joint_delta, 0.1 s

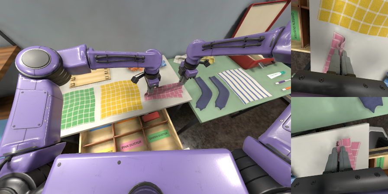R joints 144 28 22 102 -24 -67 -56, 509 -241 188, 0 0 -100, -97 -26 0, 8. L joints 110 11 74 91 -42 -93 28, 454 -41 188, 0 0 -100, 97 26 0, 7. Torso joints 691. Base. Camera 119 -2 650, 53 -2 -85, -3 -100 0

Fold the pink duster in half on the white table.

R454482511459496514491499 L478498489470481509473497 B500500500
